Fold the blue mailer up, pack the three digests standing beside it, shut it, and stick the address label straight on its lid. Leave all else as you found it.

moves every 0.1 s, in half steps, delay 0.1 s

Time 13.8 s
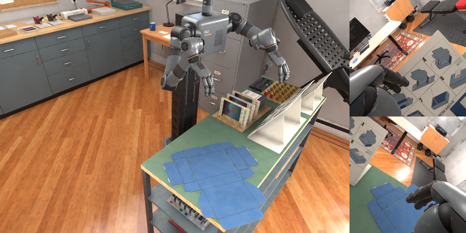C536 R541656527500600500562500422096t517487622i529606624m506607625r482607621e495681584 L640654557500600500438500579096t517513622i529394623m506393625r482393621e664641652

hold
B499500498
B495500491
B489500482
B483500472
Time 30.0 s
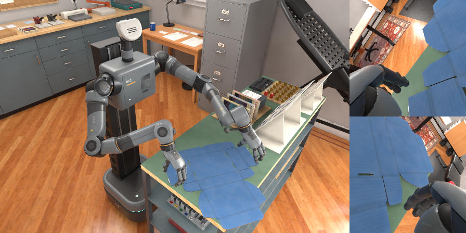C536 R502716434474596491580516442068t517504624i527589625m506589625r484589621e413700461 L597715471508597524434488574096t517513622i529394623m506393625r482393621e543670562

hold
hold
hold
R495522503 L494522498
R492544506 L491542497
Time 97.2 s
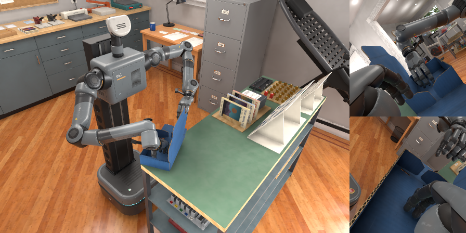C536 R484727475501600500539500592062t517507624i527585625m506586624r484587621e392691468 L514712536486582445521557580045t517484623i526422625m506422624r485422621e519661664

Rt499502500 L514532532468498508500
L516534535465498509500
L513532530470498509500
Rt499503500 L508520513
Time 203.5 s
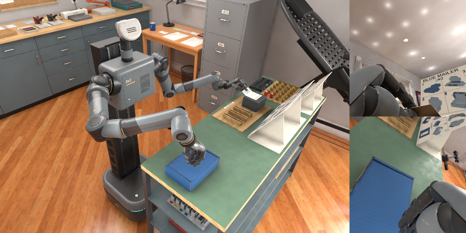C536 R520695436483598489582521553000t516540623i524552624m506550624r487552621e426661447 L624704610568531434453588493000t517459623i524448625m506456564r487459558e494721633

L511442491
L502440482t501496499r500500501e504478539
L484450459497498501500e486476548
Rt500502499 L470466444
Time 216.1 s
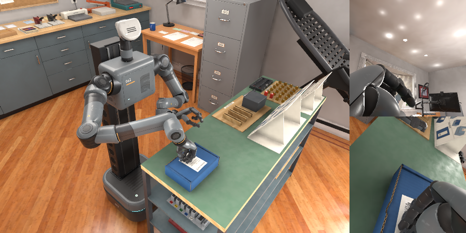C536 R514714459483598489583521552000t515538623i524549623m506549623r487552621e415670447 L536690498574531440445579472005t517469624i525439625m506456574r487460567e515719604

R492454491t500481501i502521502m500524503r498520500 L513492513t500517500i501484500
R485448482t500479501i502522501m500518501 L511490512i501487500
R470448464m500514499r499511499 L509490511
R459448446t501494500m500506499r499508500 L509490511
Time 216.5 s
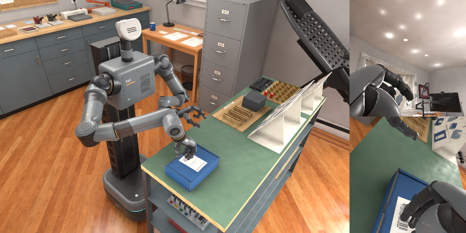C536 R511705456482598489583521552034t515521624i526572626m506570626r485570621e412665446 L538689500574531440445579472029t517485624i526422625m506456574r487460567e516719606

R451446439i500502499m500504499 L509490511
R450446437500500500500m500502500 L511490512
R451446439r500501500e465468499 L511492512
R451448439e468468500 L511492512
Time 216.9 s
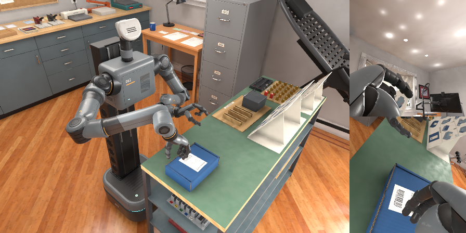C536 R501693443483598489583520552042t516517624i526576625m506575625r485575621e404659445 L540686503574531440445579473032t516486624i526421625m506456574r487460567e517718609

R451448439t500501500i500499500e475468500 L511492512
R454452442 L509492510e508496509
R472470465 L506494506
R491488489
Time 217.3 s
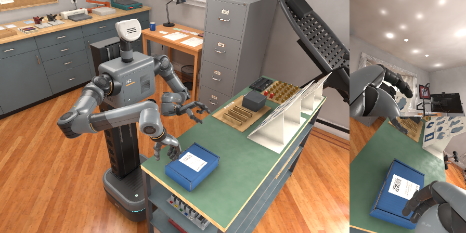C536 R492684431483598489583520552041t516518624i526575625m506575625r485575621e399654446 L542685505574531440445579473032t516486624i526421625m506456574r487460567e518718611

hold
R502500501
hold
hold
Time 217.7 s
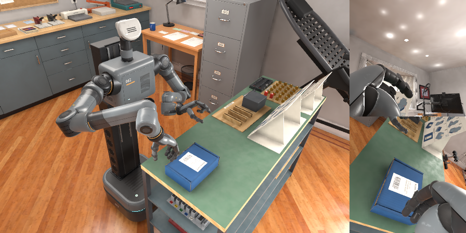C536 R491682430482598489583521552040t516518624i526575625m506575625r485575621e399653446 L543685505574531440445579472032t516486624i526421625m506456574r487460567e518717611

hold
hold
R500500500
hold
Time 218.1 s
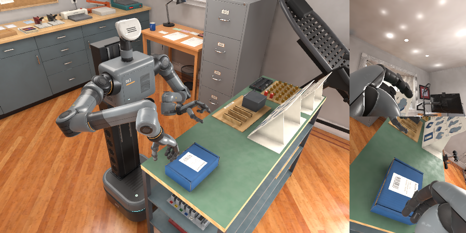C536 R490682430482598489583521552040t516518624i526575625m506575625r485575621e399653446 L542685505574531440445579472032t516486624i526421625m506456574r487460567e518717611

hold
hold
hold
hold
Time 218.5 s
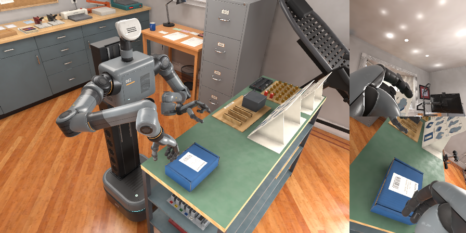C536 R490682430482598489583521552040t516518624i526575625m506575625r485575621e399653446 L542685505574531440445579472032t516486624i526421625m506456574r487460567e518717611

done
